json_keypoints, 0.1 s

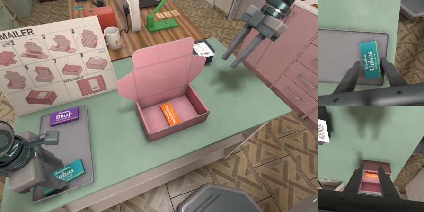R 547 -235 181, 9 46 -88, -98 20 1, 40. L 562 439 45, 0 -1 -100, -100 5 0, 62. Base. Camera 305 245 552, 48 -32 -82, -56 -83 0
{"right": {"points": [537.0, -289.9, 286.6, 576.8, -240.7, 180.4, 518.0, -228.7, 180.8]}, "left": {"points": [561.5, 439.7, 164.5, 520.8, 441.1, 44.4, 602.6, 437.2, 44.6]}, "base": [0.0, 0.0, 0.000]}

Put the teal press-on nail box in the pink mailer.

{"right": {"points": [537.1, -290.2, 286.4, 576.9, -240.9, 180.2, 518.1, -228.9, 180.7]}, "left": {"points": [561.1, 439.2, 140.4, 520.5, 440.7, 20.2, 602.4, 436.8, 20.5]}}
